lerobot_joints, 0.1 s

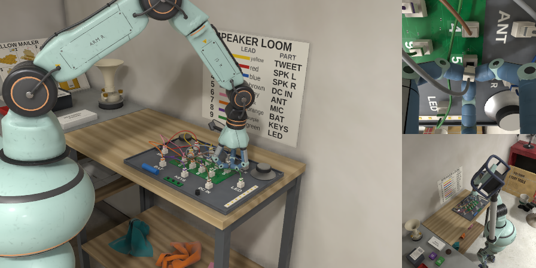R joints 30 47 93 12 38 -10, 461 -251 27, 1 9 -100, 87 -49 -4, 9, tips 0 -13 132, 11 8 132, -9 5 130. Torso joints 306. Base. Camera -412 -900 603, 69 61 -39, 67 -74 2
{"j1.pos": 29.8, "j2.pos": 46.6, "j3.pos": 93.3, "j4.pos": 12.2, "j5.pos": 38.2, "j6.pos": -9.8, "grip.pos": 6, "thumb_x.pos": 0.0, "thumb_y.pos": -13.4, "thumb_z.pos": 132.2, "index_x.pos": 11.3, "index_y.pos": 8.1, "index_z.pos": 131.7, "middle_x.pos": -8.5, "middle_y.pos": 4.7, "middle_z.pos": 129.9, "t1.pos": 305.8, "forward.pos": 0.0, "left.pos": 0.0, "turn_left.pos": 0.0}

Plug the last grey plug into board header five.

{"j1.pos": 29.9, "j2.pos": 45.5, "j3.pos": 93.5, "j4.pos": 12.0, "j5.pos": 39.1, "j6.pos": -9.5, "grip.pos": 0, "thumb_x.pos": 0.0, "thumb_y.pos": -11.5, "thumb_z.pos": 130.9, "index_x.pos": 8.7, "index_y.pos": 4.6, "index_z.pos": 129.5, "middle_x.pos": -8.5, "middle_y.pos": 4.5, "middle_z.pos": 129.8, "t1.pos": 305.8, "forward.pos": 0.0, "left.pos": 0.1, "turn_left.pos": 0.0}
